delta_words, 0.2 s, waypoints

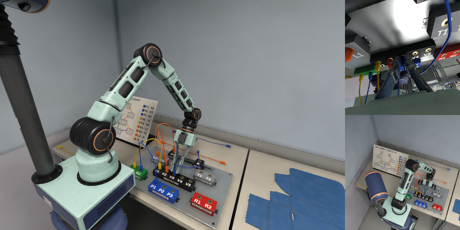R 29 550 634, -29 81 -50, 87 0 -49, 13. Base. Camera 617, 1 39 92, 100 -2 0

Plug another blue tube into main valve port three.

R right 1 up 1 tipaway 0 open 14 B500500500
